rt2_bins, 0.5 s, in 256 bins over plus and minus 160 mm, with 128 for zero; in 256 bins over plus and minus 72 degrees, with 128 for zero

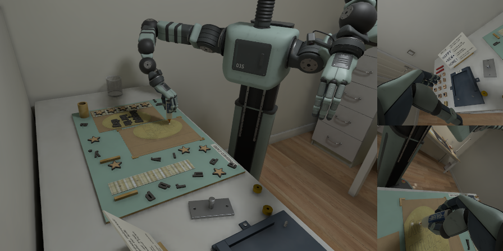R 305 -267 89, 0 0 -100, -7 100 0, 21, tips 13 23 104, 17 56 105, 3 57 106, -10 51 102. L 505 295 347, 0 0 -100, -100 0 0, 81, tips 13 10 103, 18 -89 104, 3 -89 105, -11 -90 102. Base. Camera 1115 298 584, -75 -43 -50, -52 85 5

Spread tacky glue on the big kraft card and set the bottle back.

0 137 141 133 128 128 128 237 128 128 128 128 128 128 128 128 128 128 128 128 128 128 128 128 128 128 0 128 128 128 128 128 128 128 128 128 128 128 128 128 128 128
